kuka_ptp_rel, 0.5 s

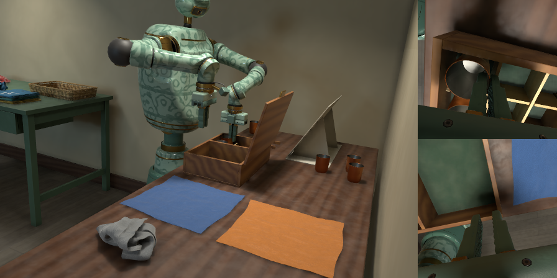R joints 109 87 -112 129 118 -100 75, 327 -380 204, -1 2 -100, -4 -100 -2, 16. L joints 82 -4 -105 90 -131 90 159, 345 -85 81, 0 0 -100, 100 -3 0, 5. Torso joints 385. Base. Camera 846 -1551 516, -37 89 -28, 91 40 7

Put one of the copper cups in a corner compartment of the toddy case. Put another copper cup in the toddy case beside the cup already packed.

L: PTP_REL {A1 -0.49, A2 -0.08, A3 -0.26, A4 -0.47, A5 -0.25, A6 -0.36, A7 -0.06}
L: GRIP(4.8)
